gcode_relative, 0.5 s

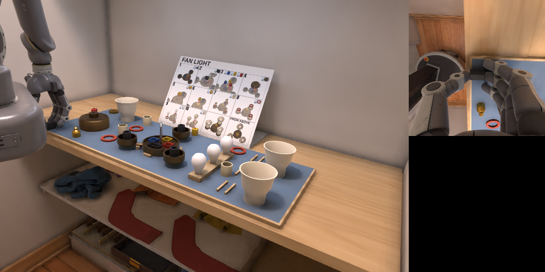R 263 503 44, 0 0 -100, 94 35 0, 30, tips 0 -27 175, 30 23 177, 0 26 178, -30 23 177. Base. Camera 77 -646 440, 57 73 -38, 80 -60 6

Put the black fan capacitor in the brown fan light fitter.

G91 G1 X19.9 Y-31.1 Z46.7 A0.3 B-0.6 C7.4 S14.4
M100 (thumb) 0.0 0.7 0.8
M100 (index) 0.0 -1.1 -0.1
M100 (middle) 0.0 -3.7 -0.5
M100 (ring) 0.0 -1.1 -0.1
